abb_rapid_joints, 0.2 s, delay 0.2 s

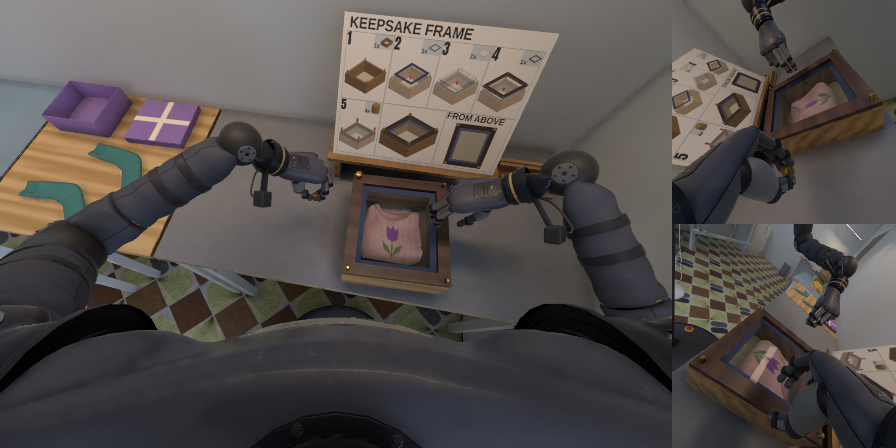R joints -6 45 0 117 82 -84 -61, 361 -257 919, 1 5 -100, 13 99 5, 37, tips 15 21 124, 24 73 125, 7 72 125, -10 40 66, -21 39 60. L joints 37 38 -57 110 66 -62 -23, 432 52 912, 1 -3 -100, -21 98 -3, 7, tips 15 -36 124, 24 -58 125, 6 -59 125, -10 -42 56, -22 -42 51. Torso joints 780. Base. Head 0 66. Camera 110 0 1468, 41 0 -91, 0 -100 0
T_ROB_R: MoveAbsJ [-5.6,45.4,0.3,117.3,82.0,-83.8,-60.5], vmax, fine, tool0;
T_ROB_R: g_MoveTo 36.8;
T_ROB_R: Set_thumb [14.8,20.8,124.2];
T_ROB_R: Set_index [24.0,72.9,124.9];
T_ROB_R: Set_middle [6.6,72.2,124.9];
T_ROB_R: Set_ring [-9.8,40.5,65.8];
T_ROB_R: Set_little [-21.4,39.1,59.6];
T_ROB_L: MoveAbsJ [37.3,37.8,-56.8,110.3,65.5,-62.1,-22.8], vmax, fine, tool0;
T_ROB_L: g_MoveTo 7.3;
T_ROB_L: Set_thumb [15.4,-36.2,124.1];
T_ROB_L: Set_index [23.8,-57.7,125.5];
T_ROB_L: Set_middle [6.2,-59.4,125.1];
T_ROB_L: Set_ring [-10.0,-42.2,56.2];
T_ROB_L: Set_little [-21.9,-42.0,50.6];
Set_torso [780.1];
Set_base [0.0,0.0,0.0];
Set_head [-0.1,65.9];

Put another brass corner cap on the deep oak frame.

T_ROB_R: MoveAbsJ [-5.6,45.5,0.4,117.4,82.0,-83.9,-60.4], vmax, fine, tool0;
T_ROB_R: g_MoveTo 36.7;
T_ROB_R: Set_thumb [15.0,21.5,124.2];
T_ROB_R: Set_index [24.0,73.5,124.9];
T_ROB_R: Set_middle [6.6,72.6,124.9];
T_ROB_R: Set_ring [-9.9,40.2,65.5];
T_ROB_R: Set_little [-21.2,39.1,59.5];
T_ROB_L: MoveAbsJ [37.5,38.1,-60.2,116.6,66.1,-63.8,-23.0], vmax, fine, tool0;
T_ROB_L: g_MoveTo 0.0;
T_ROB_L: Set_thumb [16.1,-49.6,119.3];
T_ROB_L: Set_index [22.4,-51.1,123.1];
T_ROB_L: Set_middle [5.9,-53.0,122.2];
T_ROB_L: Set_ring [-10.4,-41.7,56.9];
T_ROB_L: Set_little [-21.5,-42.1,50.4];
Set_head [0.0,65.9];
